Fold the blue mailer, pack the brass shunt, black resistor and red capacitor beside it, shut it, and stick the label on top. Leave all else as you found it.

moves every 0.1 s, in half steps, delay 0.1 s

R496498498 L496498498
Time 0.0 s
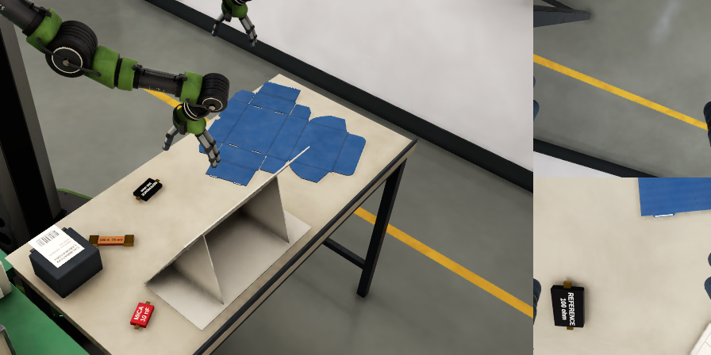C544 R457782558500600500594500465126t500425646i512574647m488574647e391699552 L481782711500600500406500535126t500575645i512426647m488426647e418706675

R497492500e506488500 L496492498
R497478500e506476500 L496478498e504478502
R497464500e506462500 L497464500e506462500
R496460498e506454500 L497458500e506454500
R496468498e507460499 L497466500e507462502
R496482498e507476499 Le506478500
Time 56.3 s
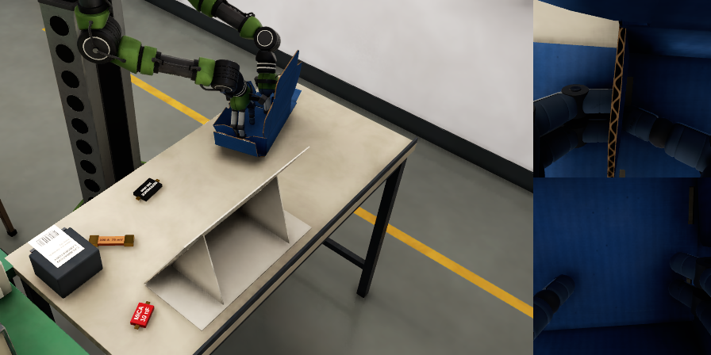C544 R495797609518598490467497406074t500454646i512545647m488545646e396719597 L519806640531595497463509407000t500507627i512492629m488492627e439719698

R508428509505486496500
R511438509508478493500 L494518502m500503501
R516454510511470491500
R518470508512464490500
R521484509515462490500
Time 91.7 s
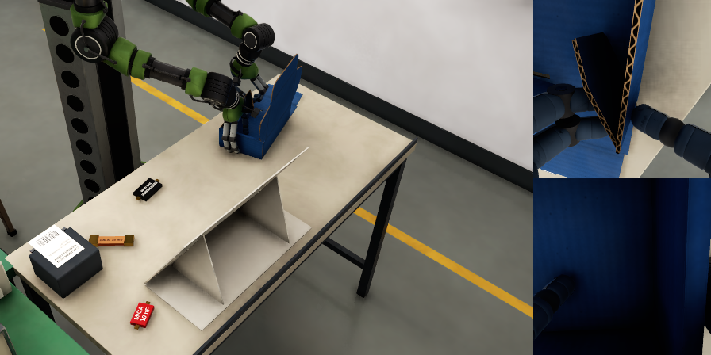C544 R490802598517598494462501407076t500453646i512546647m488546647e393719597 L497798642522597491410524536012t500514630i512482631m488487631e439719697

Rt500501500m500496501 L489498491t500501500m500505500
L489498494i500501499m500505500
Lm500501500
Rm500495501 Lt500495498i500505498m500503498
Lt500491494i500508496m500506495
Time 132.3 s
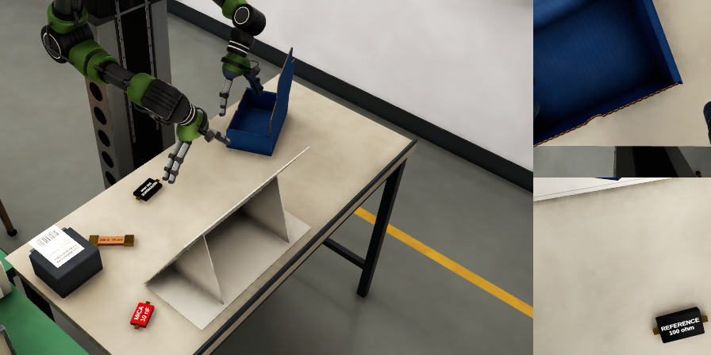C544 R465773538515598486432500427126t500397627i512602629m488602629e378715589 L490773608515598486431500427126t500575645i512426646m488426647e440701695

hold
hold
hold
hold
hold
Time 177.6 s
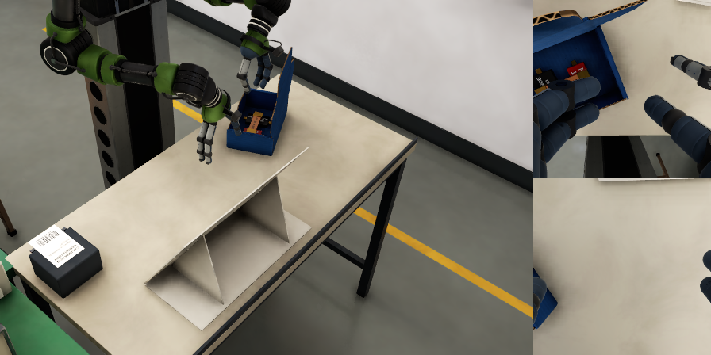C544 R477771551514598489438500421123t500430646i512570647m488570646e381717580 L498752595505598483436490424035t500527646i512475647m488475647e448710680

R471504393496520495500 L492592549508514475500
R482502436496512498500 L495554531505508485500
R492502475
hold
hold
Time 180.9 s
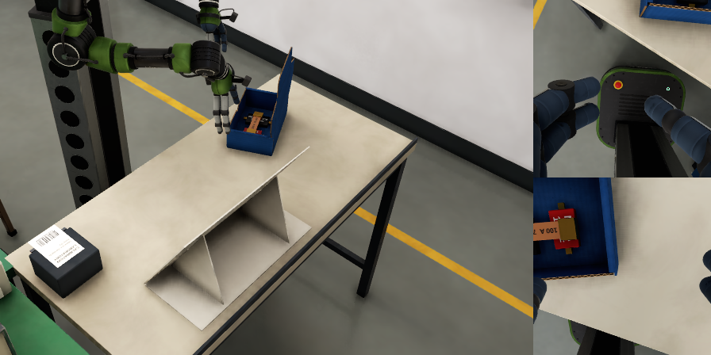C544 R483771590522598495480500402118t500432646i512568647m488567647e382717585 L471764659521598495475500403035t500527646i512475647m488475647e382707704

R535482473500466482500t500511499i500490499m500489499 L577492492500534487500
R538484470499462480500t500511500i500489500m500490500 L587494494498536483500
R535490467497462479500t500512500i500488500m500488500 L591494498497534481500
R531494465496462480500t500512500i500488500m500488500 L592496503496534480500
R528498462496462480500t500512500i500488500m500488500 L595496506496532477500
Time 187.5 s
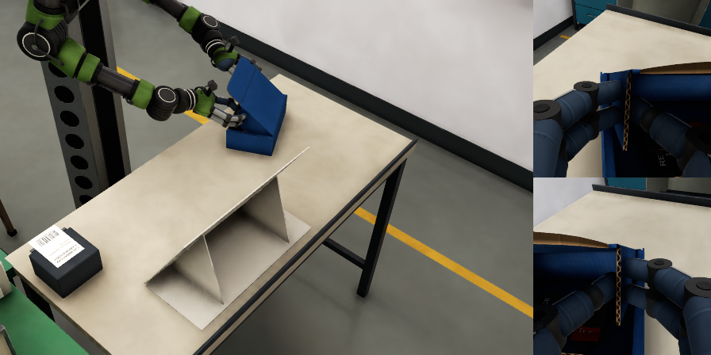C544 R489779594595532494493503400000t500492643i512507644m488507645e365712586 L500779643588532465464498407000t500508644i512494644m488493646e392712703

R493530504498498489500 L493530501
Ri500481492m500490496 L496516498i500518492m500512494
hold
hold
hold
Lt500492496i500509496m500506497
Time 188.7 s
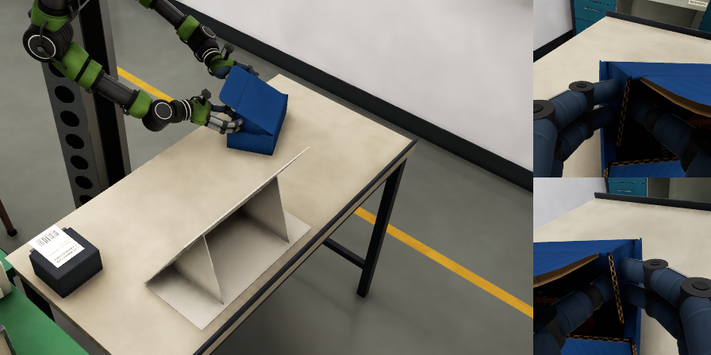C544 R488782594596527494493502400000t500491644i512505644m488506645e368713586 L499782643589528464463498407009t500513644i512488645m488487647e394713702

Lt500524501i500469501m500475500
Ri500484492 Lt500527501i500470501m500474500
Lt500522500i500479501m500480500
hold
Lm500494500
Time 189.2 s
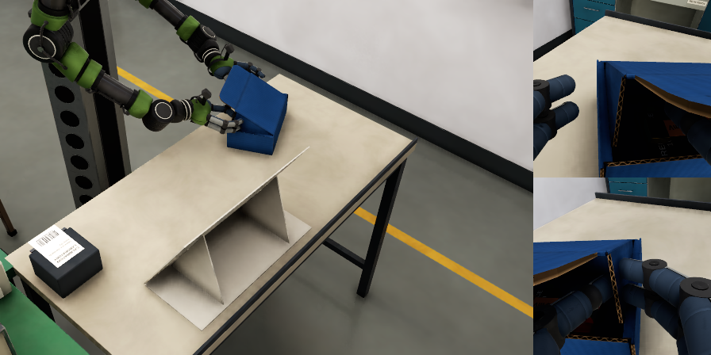C544 R488782594596527494493502400000t500490644i512505644m488506645e368713586 L499782643589528464463498407076t500547646i512453647m488455646e394713702

hold
Lt500501500
L484492506501500504500
L455480515503502513500
L427466523505504522500
L410454527506502529500
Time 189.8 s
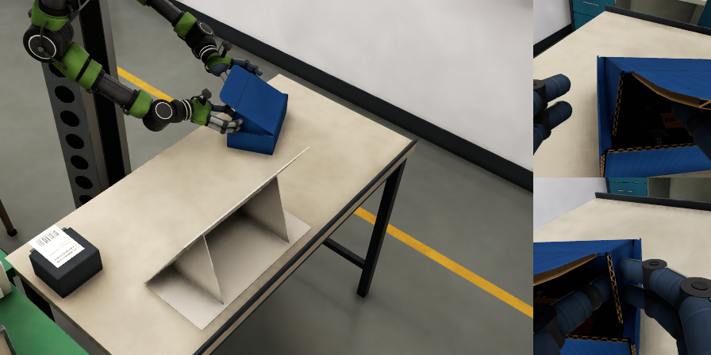C544 R489782595596527494493502400000t500490644i512505644m488506645e368713586 L493780645587534463462497407079t500549645i512452647m488453647e386709704

L411446529506500532500
L420442527507500533500
L438442519507500533500
L457440511509496535500
L479440503510492536500
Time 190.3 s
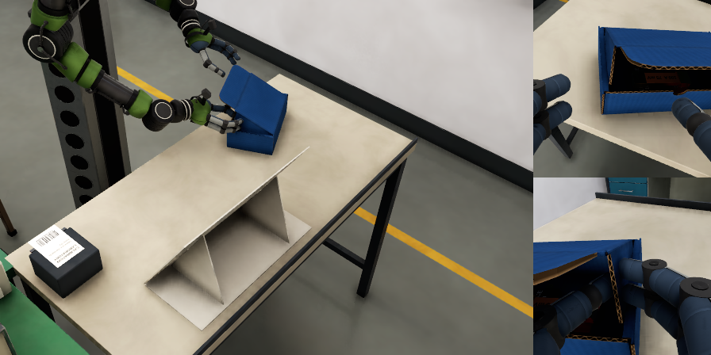C544 R488782595596527494493502400000t500490644i512504644m488506645e368713586 L476768650575557466464493407079t500549645i512452647m488452647e369697710

L502440496510490539500
L522444489511486538500
L540450482514482538500
L553460473516478537500
L566470469517476535500
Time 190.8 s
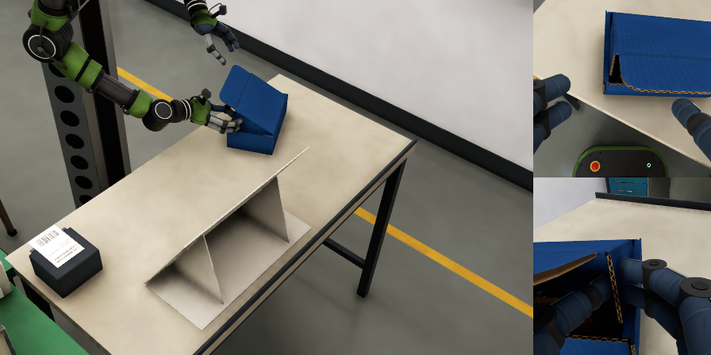C544 R488782595596527494493502400000t500490644i512504644m488506645e368713586 L481757648558579480475493403079t500549645i512452647m488452647e378701717

L574482463520474536500
L580492458522474534500
L583502455523472533500
L583512455525472532500
L580522452523472530500
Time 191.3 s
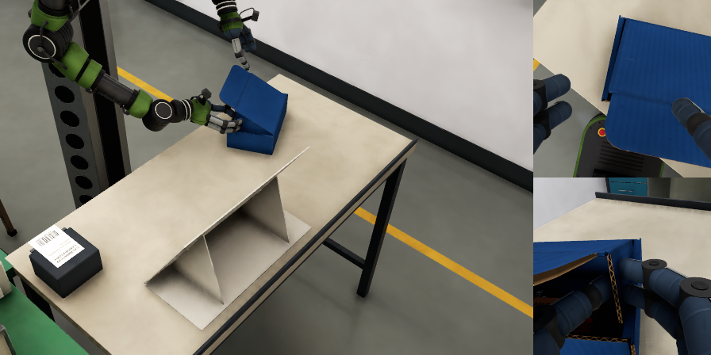C544 R488782595596527494493502400000t500490644i512504644m488506645e368713586 L497756639538592504495506400079t500549645i512452647m488452647e407716704

L574530452525472529500
L569540451522472529500
L565550452522472529500
L560560453522474529500
L553568454521474527500
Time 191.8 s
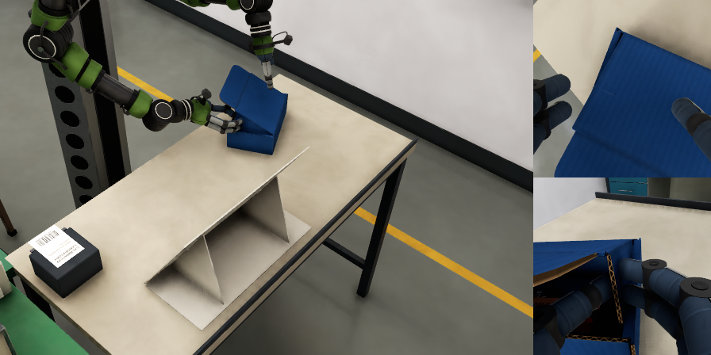C544 R489782595596527494493502400000t500490644i512504644m488506645e368713586 L513766629513596526513525404079t500549645i512452647m488452647e435718683

L544574456518474527500
Rt500515492i500485493 L534578460518476527500
L522576465517478525500
L513570473515478524500
L505552485511482519500
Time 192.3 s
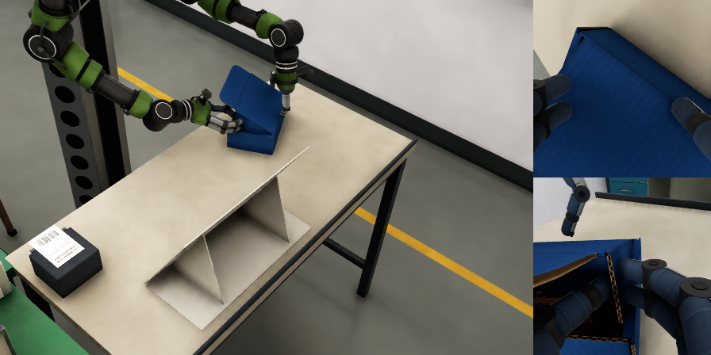C544 R489782594596527494493502400000t500490644i512504644m488505645e368713586 L520782620488591540523542412079t500549645i512452647m488452647e456711667

L500528494
hold
hold
hold
Rt500512495i500489495m500493497 Lm500503501
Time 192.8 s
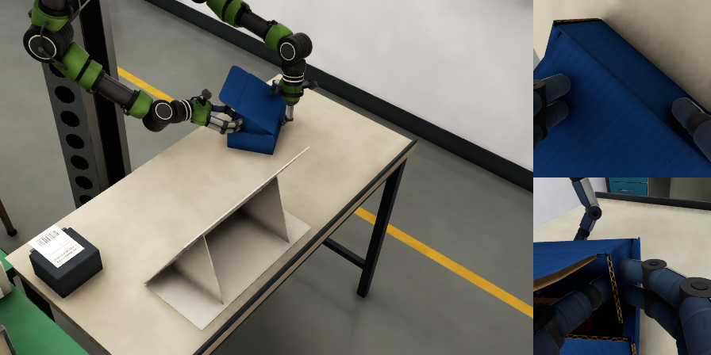C544 R489783594596527494493502400000t500490644i512504644m488505645e368713586 L520785619481589542525546415081t500549645i512452647m488450646e460708663

Rt500504499i500496499m500498499 Lm500504501
Rt500499500i500501500m500501500
Rt500498500i500502500m500502500 Lm500505500
Rt500497500i500503500m500503500 Lm500506500
Rt500496500i500504500m500504500
Rt500487500i500516501m500515501 Lm500506500
Rt500480501i500524502m500523501 Lm500506501
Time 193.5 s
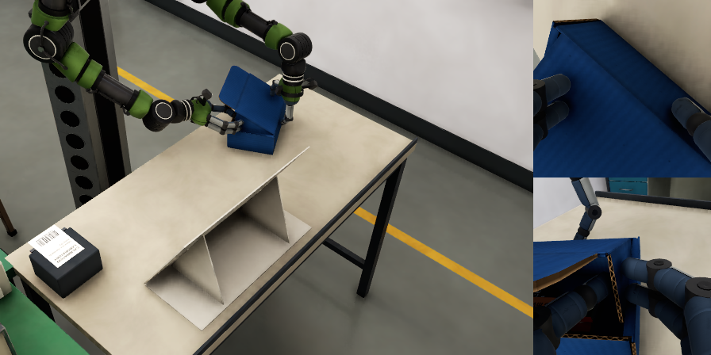C544 R489783594596527494494502400013t500482645i512512645m488512646e368713586 L520785619481589542525546415080t500549645i512452647m488450646e460708663

Rt500484501m500520501 Lm500507501
Ri500513501
hold
Lm500507500
R494498502500502503500t500499500 Lm500508500
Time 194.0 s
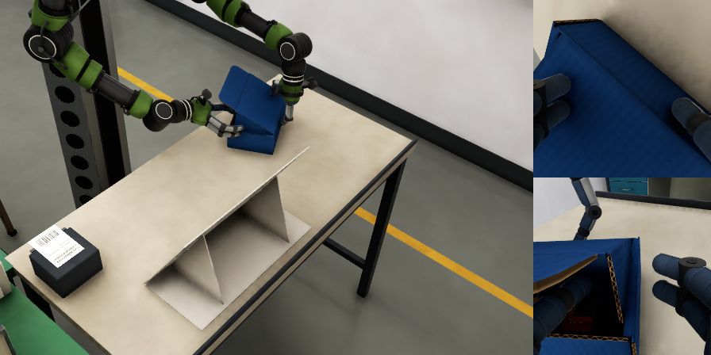C544 R489783594596527494494502400048t500467646i512532647m488532646e368713586 L520785619481589542525546415080t500549645i512452647m488450647e460708663

R478494505502504511500m500501500
R457490511504506520500 Lm500508500
R441488514506508529500
R435490516507510533500
R436492521509510538500
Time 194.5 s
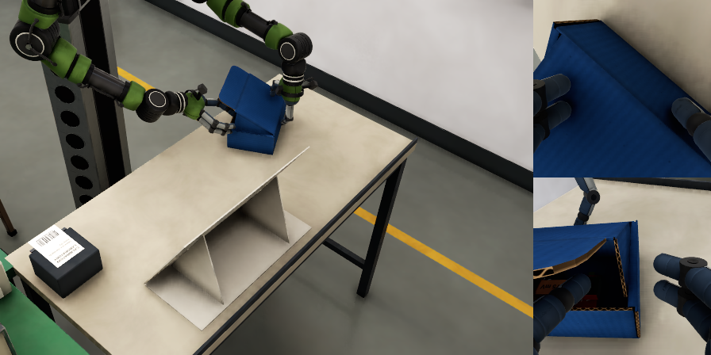C544 R480782597590543491488504401049t500466646i512533647m488532646e357708581 L520785619481589542525546415079t500549645i512452647m488452646e460708663

R440492523509510538500
R453494522507508533500 L497504503496498498500
R465494517508508528500 L497504503495498497500
R472498516507506523500 L495504504495498497500
R475498517505506522500 L495504504495498497500
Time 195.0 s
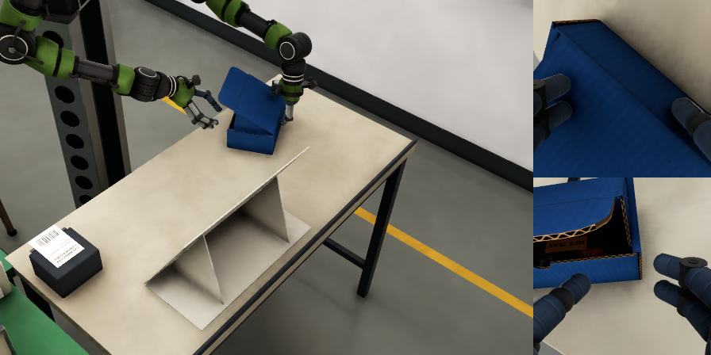C544 R470781601576564489481506402049t500466646i512533647m488533646e352704568 L520786619481589541526544414079t500549645i512452647m488452646e460709664

R476498518505506522500 L495504504495498497500m500506501
R477498517505506522500 L495504504492498497500
R477500517504504523500 L495504504492498497500
R477500520505504524500 L494504505490498495500
R477500525508506530500 L494508508489498494500
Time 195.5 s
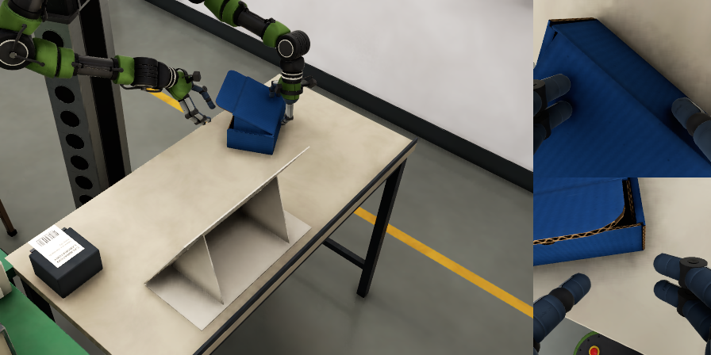C544 R464781604564576490477506403049t500466646i512533647m488533646e353703562 L520786619482591537528540413079t500549645i512452647m488453647e458710666

R479498531509508538500 L494508508485496492500
R483496536510510542500 L494508508482496492500m500505500
R493494538509510545500 L494508508482498492500m500504500
R506492537511510546500 L495508507485498492500
R517492538511508546500 L494508505488498492500
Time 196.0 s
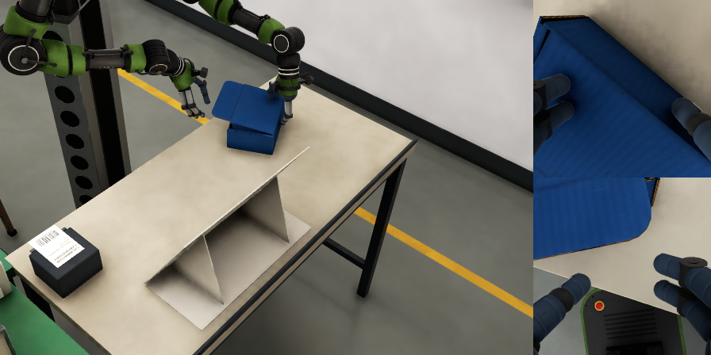C544 R461781612537592492469505405049t500466646i512533647m488533646e360707563 L519787620486595526532529410078t500549645i512452647m488454647e452713671

R527494535511508543500 L495506504489500494500m500502500
R536496532511508543500 L495506504
R542498527511508541500 Lm500501501
R545500525510506539500
R542502522507504533500 Lm500501501
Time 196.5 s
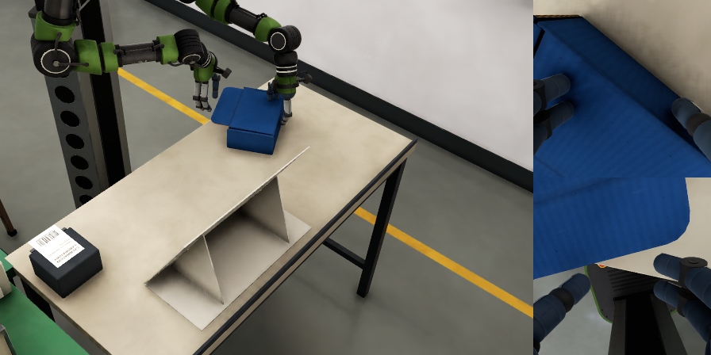C544 R469781618506600499462502407049t500466646i512533647m488533646e378716575 L519788620489597522533525409079t500549645i512452647m488454647e450714673

R535504520505502530500 Lm500500501
R520502514504502520500
R509500508
Lm500501500
Lm500500499
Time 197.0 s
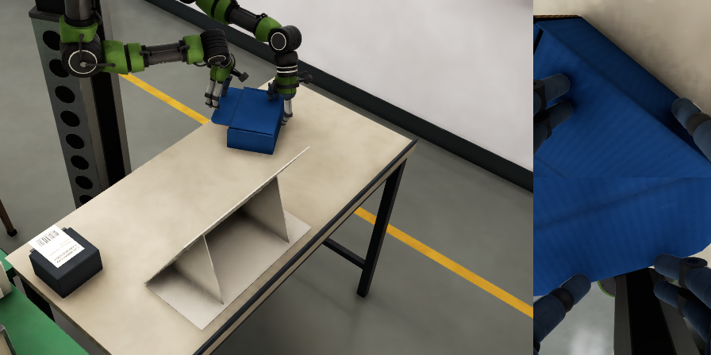C544 R473781621491600502461499408049t500466646i512533647m488533646e388718579 L519788620488597523533525409079t500549645i512452647m488453647e450714673

Lm500499500
R498502501
R499518498500496500500
R500536497500494500500 Li500501500
R500548497
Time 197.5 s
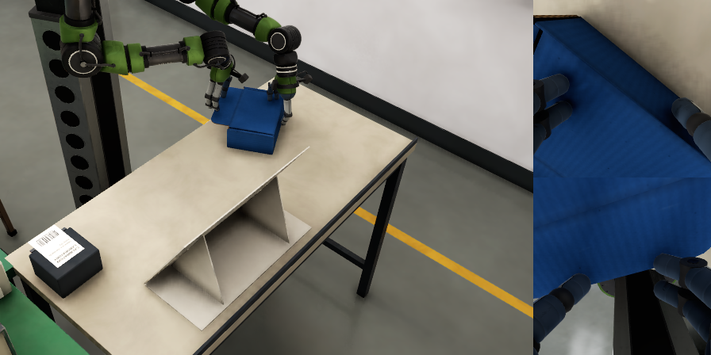C544 R473784621491600502463499407049t500466646i512533647m488533646e389718579 L519788620489597522533525409080t500549645i512451647m488453647e450714673

R499552498
R494554500
R490558501 Lm500499500
R490554501 Li500502500
R493548501497500500500 Li500501500
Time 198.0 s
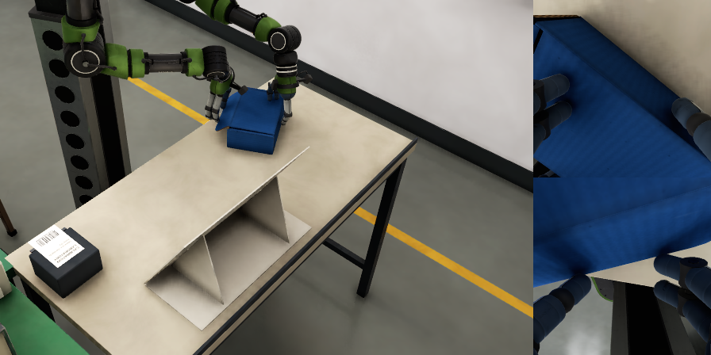C544 R472795621492600503464499407049t500467645i512533647m488533646e390718580 L519788620489597522533525409080t500549645i512451647m488452646e450714673

R498532501t500499500
R501510502t500498500 L497502503500500500500
R503482500 L497500500507500505500
R502458499t500498501 L499496498514502507500
R502444499500500503500 L499492496519504510500
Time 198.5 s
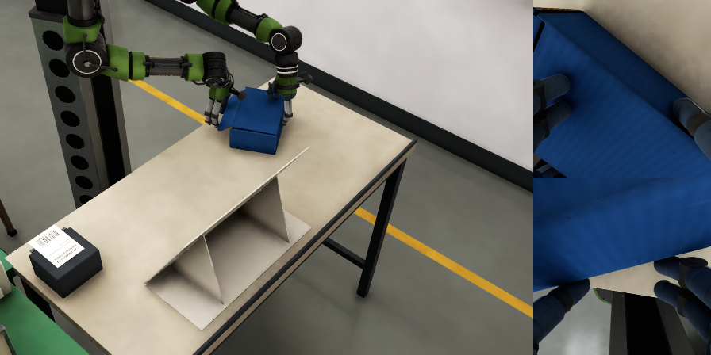C544 R472796621491600502464499407051t500465645i512533647m488533646e390718580 L519788620487596526532529410082t500550645i512452646m488451647e452713671

R506438498 L497492497523506512500
R511442498501500507500 L499492496523508512500
R519450497501502507500 L500492497523510512500t500497501
R524464498501502507500t500501499 L500494497522512510500t500496501
R527478495500502503500 L499494498519512510500t500494501
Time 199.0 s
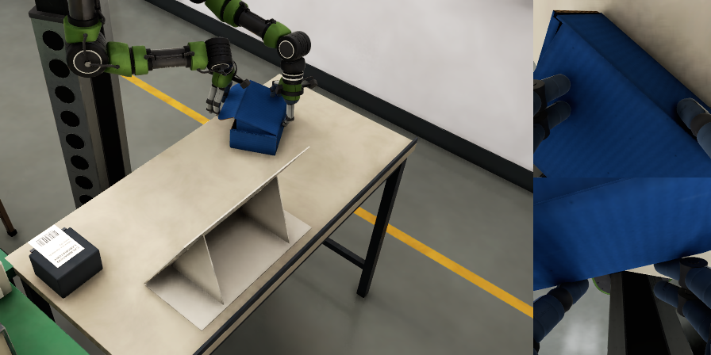C544 R474785620487599502464498407051t500465646i512533647m488533646e392719581 L521785619482589542525546415084t500553645i512452647m488451647e460708663

R532488494499502496500t500502499 L497496500515510508500
R534492494497502487500 L494498502511510506500t500493500
R537488494496502480500 Lt500493500
R539484493496502474500t500501500 L494500505504504502500t500493500
R536480493495502473500 Lt500493500
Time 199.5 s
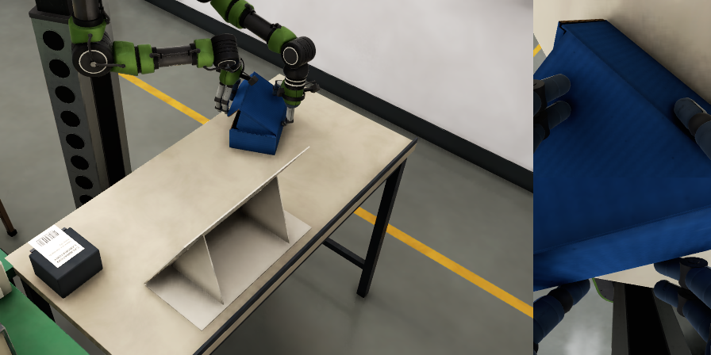C544 R482783619496600501464499407050t500466645i512533647m488533646e394719581 L521785619481585549519553417081t500549645i512452647m488451646e464705659

R533480493495502473500 Lm500502500
R524486495496502480500
R516492497t500500501 Lt500498500m500505501
R508498501 L493506504494498500500t500499500m500507501
R501502502 L490508506489494496500t500500501m500508501
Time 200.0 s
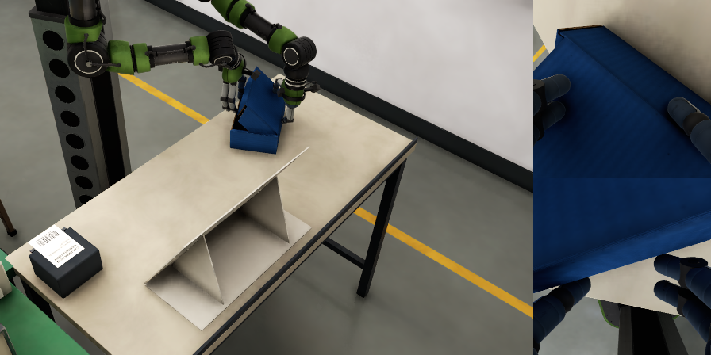C544 R486781618508600498464501407050t500466646i512533647m488533646e392719581 L521784619481584550519554418079t500545645i512452647m488447646e464705658

R497506503 L488510508485492495500t500501500m500509501
R494506502 L487510509483492493500t500502500m500510501
R493506504t500499499 L489512509483492493500t500503500m500511502
R493504504 L491512508482492492500m500511501
R488502505 L491510508481492490500t500502500m500510501
